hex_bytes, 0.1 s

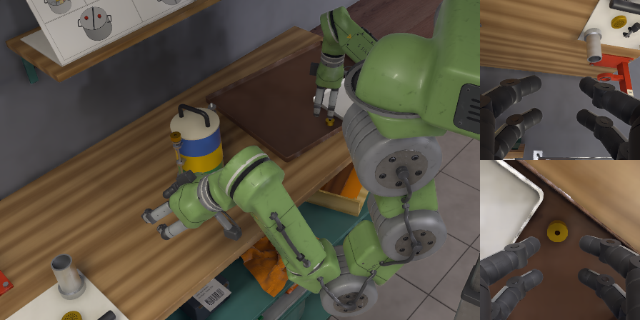R 176 935 1237, -8 100 1, -24 -1 -97, 36, tips 18 -26 146, 18 26 146, -18 26 146, -18 -26 146. L -175 720 676, -63 67 41, -54 0 -84, 35, tips 18 26 147, 18 -26 146, -18 -26 146, -18 26 146. Base. Camera 997, -4 67 74, 100 6 0

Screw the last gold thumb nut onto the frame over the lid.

7F2802802800800800B5E800800800800800800800800800800800800800800800800800800B6D800800800800800800800800800800800800800800800
